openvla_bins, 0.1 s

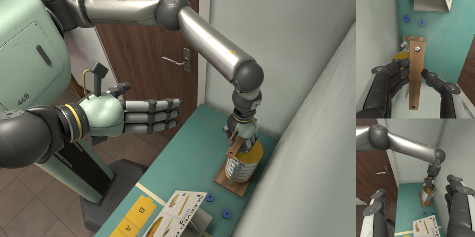R -65 -40 454, 64 -29 71, 75 42 -51, 126, tips 0 -75 145, 23 74 147, 0 74 147, -23 74 147. L 213 83 769, 12 61 79, -79 -43 45, 22, tips 0 21 144, 23 -20 146, 0 -19 146, -23 -18 146. Base. Camera 988, -6 -58 -81

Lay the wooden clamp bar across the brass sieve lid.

127 128 128 128 128 128 255 128 128 128 128 128 128 128 128 128 128 128 128 128 128 127 127 127 127 15 128 128 128 128 128 128 128 128 128 128 128 128 128 128 128
